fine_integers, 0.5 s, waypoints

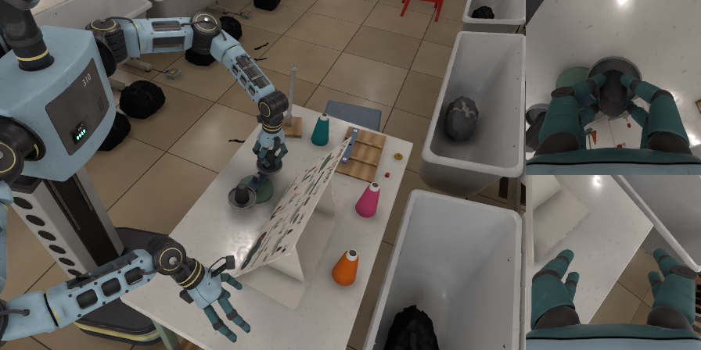R 542 -286 131, 64 -7 -77, 34 -87 36, 106, tips 18 -61 131, 19 61 131, -19 61 131, -19 -61 131. L 531 252 79, 0 0 -100, 80 59 -1, 17, tips 19 16 130, 19 -17 131, -19 -17 131, -19 17 130. Base. Camera 637 -592 942, -10 66 -74, 98 18 3
54211,-28641,13082,26696,6674,9335,10577,1819,-6077,13100,1857,6119,13109,-1857,6131,13103,-1857,-6112,13138,53135,25165,7871,-14134,-28038,82,1743,1892,1633,13028,1857,-1730,13077,-1857,-1699,13059,-1857,1682,13036,0,0,0

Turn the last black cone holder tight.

54222,-28648,13065,26690,6674,9335,10575,1814,-6080,13096,1857,6136,13116,-1857,6127,13108,-1857,-6116,13140,53107,25205,7903,-26460,-16928,-3,263,1901,674,12649,1857,-159,12486,-1757,-200,12459,-1857,223,12448,4,-14,1
